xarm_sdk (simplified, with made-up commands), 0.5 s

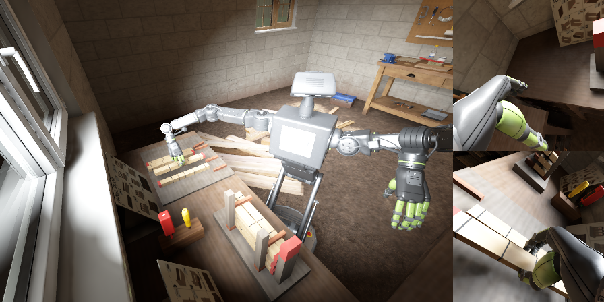R 328 -627 81, 0 0 -100, 45 89 0, 30, tips 14 25 124, 24 69 125, 6 70 125, -9 40 60, -21 40 54. L 386 380 362, -1 0 -100, -97 -26 0, 96, tips 15 12 123, 21 -106 124, 4 -106 125, -13 -107 122, -28 -104 102. Base. Camera 996 199 896, -66 -46 -59, -55 83 -3
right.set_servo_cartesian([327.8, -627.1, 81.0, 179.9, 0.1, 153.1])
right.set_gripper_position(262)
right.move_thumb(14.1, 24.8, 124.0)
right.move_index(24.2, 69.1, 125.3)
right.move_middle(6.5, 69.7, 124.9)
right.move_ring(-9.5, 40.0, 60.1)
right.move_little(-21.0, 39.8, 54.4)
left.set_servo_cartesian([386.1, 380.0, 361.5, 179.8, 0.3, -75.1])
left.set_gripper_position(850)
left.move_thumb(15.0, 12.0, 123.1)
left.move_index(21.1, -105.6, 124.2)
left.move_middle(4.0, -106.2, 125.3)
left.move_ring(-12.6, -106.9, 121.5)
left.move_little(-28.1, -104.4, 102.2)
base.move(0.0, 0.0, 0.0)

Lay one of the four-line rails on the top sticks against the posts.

right.set_servo_cartesian([320.2, -524.9, 169.3, 179.5, 0.3, 151.2])
right.set_gripper_position(130)
right.move_thumb(18.9, 63.3, 107.6)
right.move_index(21.6, 48.6, 118.9)
right.move_middle(5.4, 49.7, 116.8)
right.move_ring(-10.4, 41.7, 56.8)
right.move_little(-21.3, 41.6, 50.7)
left.set_servo_cartesian([385.0, 381.0, 361.5, 179.8, 0.2, -75.1])
base.move(0.1, 0.2, 0.0)
